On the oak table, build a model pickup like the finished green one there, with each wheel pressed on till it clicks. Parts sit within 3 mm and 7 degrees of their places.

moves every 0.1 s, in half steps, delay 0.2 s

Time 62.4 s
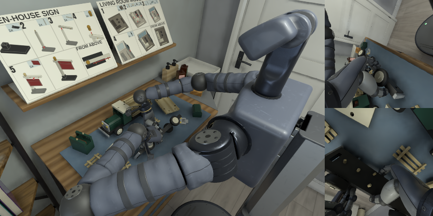C539 R507689424570544444471590533065t516506624i524586625m507586625r490543556l478542551e557627460 L496680400472590533415493448069t515496625i524412626m506411625r490460564l478460557e461618301

Lr500500501
hold
Ll501501501
L502502499
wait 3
L501496497
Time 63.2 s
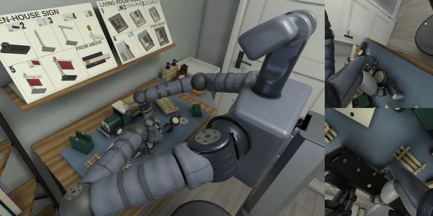C539 R507689424570544444471590533065t516506624i524586625m507586625r490543556l478542551e557627460 L496680400472590533415493448068t515495625i524412626m506411625r490460566l479461560e461618301

L502488496
L506478494
L509468487t500503500i500496500m500497500
R501498502 L503466475496498498500
R501496502501500502500 L491470463495496496500i500497500
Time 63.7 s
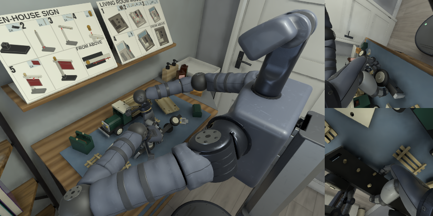C539 R507689424570544444471590533065t516506624i524586625m507586625r490543556l478542551e557627460 L497678399472590533415493448068t515495625i524412626m506411625r490460566l479461560e461617300

R498490501506500506500 L473482451493496493500
R497486499510500512500 L459496441489494490500
R499486498515500519500 L449508435485492488500
R502488499520500523500 L445516433485492488500
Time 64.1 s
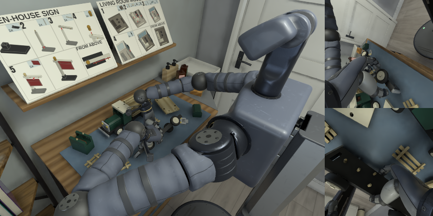C539 R507688425570546445469589535065t516506624i524587625m507587625r490543556l478542551e558627461 L495672391474592529416494447074t515498625i524408626m506409625r490460566l479461560e463612292

R502490499521498525500 L445522433487492487500
R503494498522498526500 L446526435487492487500
R503498498523498528500 L444530436487492487500
R503498498523500528500 L446534435485492488500
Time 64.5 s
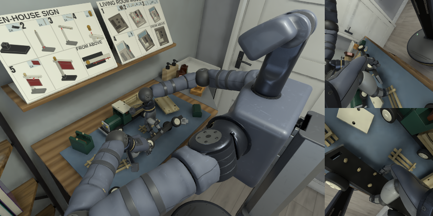C539 R506687425561564453455577546065t516506624i524587625m507587625r490543556l478542551e563624466 L483675376482597519419496442074t515498625i524408626m506409625r490460566l479461560e468607280

R503498498522500526500e516486518 L447536437487492487500
R503498498522498526500 L449538440487494487500
R503498498523498528500 L454538444488494489500
R505498497523498528500 L461536451489494490500
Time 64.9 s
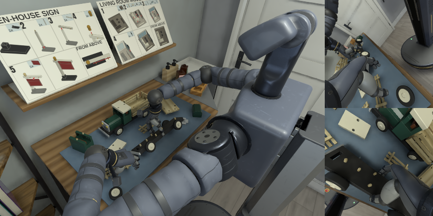C539 R507687425546582466441557557065t516506624i524587625m507587625r490543556l478542551e567622471 L472682362491599508422498438074t515498625i524408626m506409625r490460566l479461560e472605274

R505496497523498528500 L471528466493494493500
R505496497523500525500 L483518480495496496500
R503496498523500525500 L493508490
R505496497523498528500e499500498 L498502497499500498500
